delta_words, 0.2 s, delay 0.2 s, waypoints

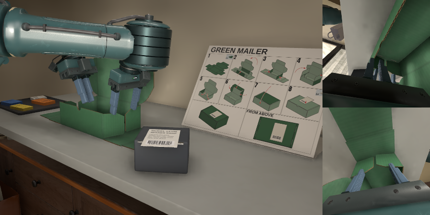R -113 213 899, -20 96 19, -68 0 -73, 70. L -224 187 909, 32 91 -25, 56 3 82, 14. Base. Camera 1159, 0 23 97, 100 0 0

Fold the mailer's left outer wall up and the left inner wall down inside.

R left 6 down 10 away 5 tipaway 0 L left 61 up 8 away 77 tipaway 1 ccw 31 tipleft 13 close 5 B500500500
